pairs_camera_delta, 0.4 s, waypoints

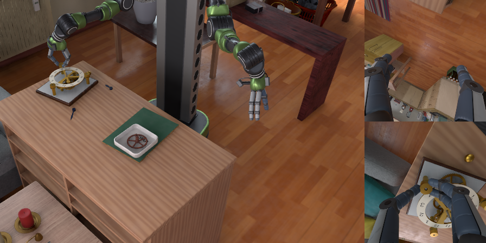R -612 -293 2069, -3 75 66, 100 7 -4, 15, tips 0 -17 144, 12 15 146, -12 16 145. L 302 -39 1585, 11 96 25, 47 -28 84, 126, tips 0 75 145, 12 -74 147, -12 -74 147. Base. Camera 2073, 4 -74 -67

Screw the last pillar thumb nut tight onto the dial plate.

R: position x=+1 y=-2 z=+0 rotation rx=-1.9 ry=+40.9 rz=+37.6 grip=-15 thumb thumb_x=+0 thumb_y=+11 thumb_z=-5 index index_x=+0 index_y=-8 index_z=-3 middle middle_x=+0 middle_y=-7 middle_z=-3 | L: position x=+0 y=+0 z=+0 rotation rx=+0.1 ry=-0.1 rz=+0.1 | base forward=+0 left=+0 turn_left=+0.0
